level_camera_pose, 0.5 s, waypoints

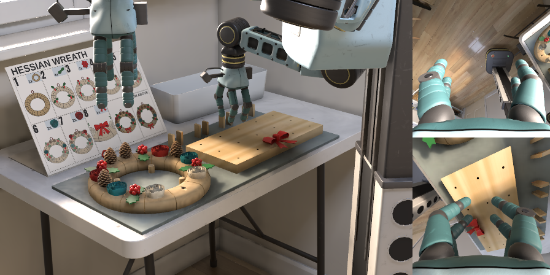R 62 624 1709, -1 100 0, -43 -1 90, 34, tips 18 -25 131, 19 25 131, -19 24 131, -19 -25 131. L -136 311 985, 0 100 0, -5 0 100, 112, tips 19 66 131, 19 -66 131, -19 -66 131, -19 66 131. Base. Camera 754, 0 37 93, 100 1 0
R515656677499600500457499590034t500500500i500500500m500500500r500500500 L466578496500600500495500600112t500500500i500500500m500500500r500500500 B500500500

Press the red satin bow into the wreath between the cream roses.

R544661686500600500431500572034
